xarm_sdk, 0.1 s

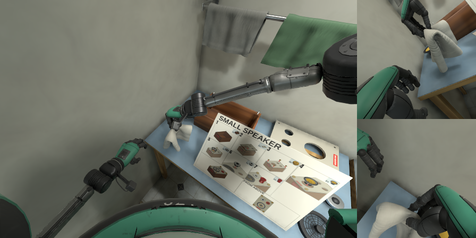R 452 11 161, -1 -1 -100, 63 78 -1, 4, tips 21 33 125, 28 52 126, 3 51 126, -12 48 121, -27 49 109. L 356 169 84, 38 -15 -91, -84 35 -41, 45, tips 15 -17 124, 21 -77 126, 4 -77 125, -12 -77 121, -27 -79 109. Base. Head 0 50. Camera 83 -11 669, 63 0 -77, 0 -100 -1
right.set_servo_cartesian([451.8, 10.9, 161.0, -179.3, 0.2, 140.9])
right.set_gripper_position(35)
right.move_thumb(20.6, 32.6, 125.1)
right.move_index(28.1, 51.8, 126.1)
right.move_middle(3.4, 51.5, 126.4)
right.move_ring(-12.1, 47.5, 121.2)
right.move_little(-27.2, 49.4, 109.5)
left.set_servo_cartesian([355.8, 168.6, 84.1, -155.7, 0.7, -112.3])
left.set_gripper_position(402)
left.move_thumb(14.8, -16.7, 124.2)
left.move_index(21.3, -76.7, 125.5)
left.move_middle(3.7, -77.4, 125.1)
left.move_ring(-12.2, -76.9, 121.3)
left.move_little(-27.5, -79.4, 109.4)
base.move(0.0, 0.0, 0.0)
head.move(-0.1, 50.0)

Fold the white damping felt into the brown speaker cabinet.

right.set_servo_cartesian([451.7, 10.9, 161.1, -179.3, 0.2, 141.0])
right.set_gripper_position(0)
right.move_thumb(18.5, 65.7, 111.0)
right.move_index(19.1, 36.0, 118.7)
right.move_middle(4.9, 41.6, 121.1)
right.move_ring(-12.0, 47.3, 121.1)
right.move_little(-27.2, 49.3, 109.5)
left.set_gripper_position(401)
left.move_thumb(14.9, -16.2, 124.3)
left.move_index(21.3, -76.7, 125.6)
left.move_middle(4.1, -78.1, 125.0)
left.move_ring(-12.2, -77.0, 121.3)
left.move_little(-27.4, -79.4, 109.4)
base.move(0.0, -0.1, 0.0)
